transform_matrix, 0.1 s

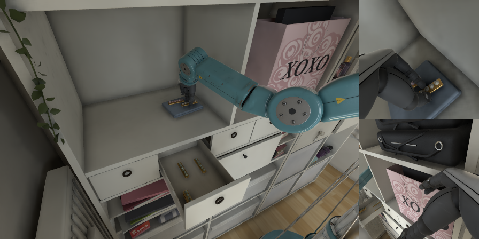R 314 -77 1540, -25 69 -68, 93 37 3, 96, tips 15 -12 123, 21 106 124, 4 106 125. L 572 450 1222, -1 -13 -99, -100 4 0, 5, tips 15 -32 124, 16 -59 126, 7 -45 62. Camera 36 742 1580, 73 -34 -60, -43 -90 0
right matrix: -0.271 0.930 -0.250 0.314 0.620 0.367 0.693 -0.077 0.736 0.032 -0.676 1.540; gripper: 0.096; thumb: 0.015 -0.012 0.123; index: 0.021 0.106 0.124; middle: 0.004 0.106 0.125
left matrix: -0.040 -0.999 -0.008 0.572 -0.991 0.041 -0.129 0.450 0.129 0.003 -0.992 1.222; gripper: 0.005; thumb: 0.015 -0.032 0.124; index: 0.016 -0.059 0.126; middle: 0.007 -0.045 0.062

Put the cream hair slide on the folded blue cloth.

right matrix: -0.270 0.930 -0.250 0.315 0.620 0.367 0.693 -0.077 0.736 0.032 -0.676 1.540
left matrix: -0.048 -0.999 -0.010 0.572 -0.990 0.049 -0.130 0.450 0.131 0.004 -0.991 1.222; gripper: 0.006; thumb: 0.015 -0.031 0.124; index: 0.016 -0.060 0.126
